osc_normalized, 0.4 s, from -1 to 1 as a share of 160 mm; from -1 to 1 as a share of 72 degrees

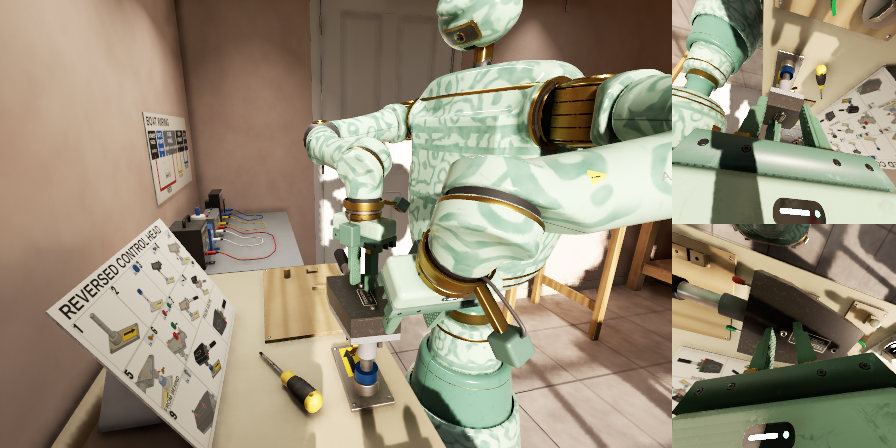R 381 108 189, 0 1 -100, -36 93 1, 26. L 410 297 224, -10 -56 -82, 98 -17 0, 46. Base. Camera 635 599 455, -37 -89 -28, -92 38 -1

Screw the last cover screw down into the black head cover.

[-0.002, -0.001, 0.000, -0.002, -0.009, 0.671, 0.53, 0.000, 0.000, 0.000, 0.000, 0.000, 0.000, 0.17, 0.000, 0.000, 0.000]
